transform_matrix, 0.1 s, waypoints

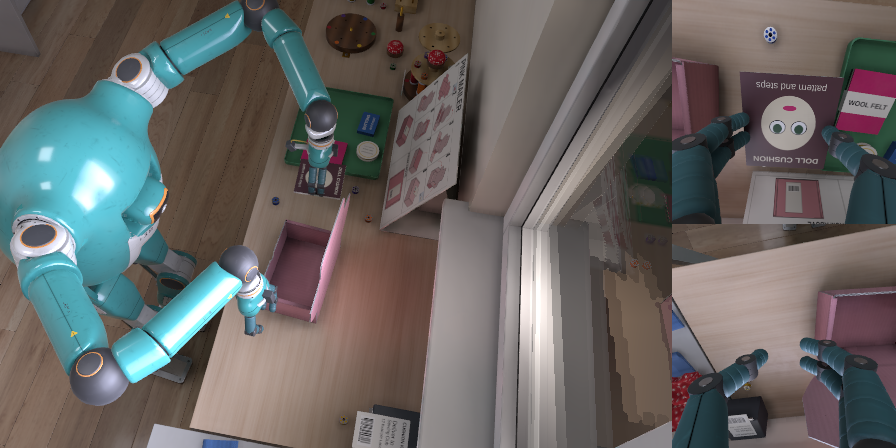R 487 -187 977, 13 0 -99, 3 100 1, 34, tips 0 -26 145, 12 25 147, -12 25 146. L 503 233 933, 0 0 -100, -10 100 0, 80, tips 0 51 146, 12 -46 147, -12 -46 147. Base. Camera 725 -656 2234, -10 50 -86, 97 24 3
right matrix: -0.991 0.033 0.131 0.487 0.034 0.999 0.002 -0.187 -0.131 0.006 -0.991 0.977; gripper: 0.034; thumb: 0.000 -0.026 0.145; index: 0.012 0.025 0.147; middle: -0.012 0.025 0.146
left matrix: -0.995 -0.096 -0.002 0.503 -0.096 0.995 0.005 0.233 0.002 0.005 -1.000 0.933; gripper: 0.080; thumb: 0.000 0.051 0.146; index: 0.012 -0.046 0.147; middle: -0.012 -0.046 0.147
base: 0.000 0.000 0.000

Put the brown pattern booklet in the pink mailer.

right matrix: -0.989 0.033 0.143 0.487 0.034 0.999 0.005 -0.187 -0.143 0.010 -0.990 0.976; thumb: 0.000 -0.026 0.146; index: 0.012 0.026 0.146; middle: -0.012 0.025 0.147
left matrix: -1.000 0.017 -0.003 0.513 0.017 1.000 -0.001 0.112 0.003 -0.001 -1.000 0.933; gripper: 0.066; thumb: 0.000 0.039 0.146; index: 0.012 -0.036 0.146; middle: -0.012 -0.035 0.147
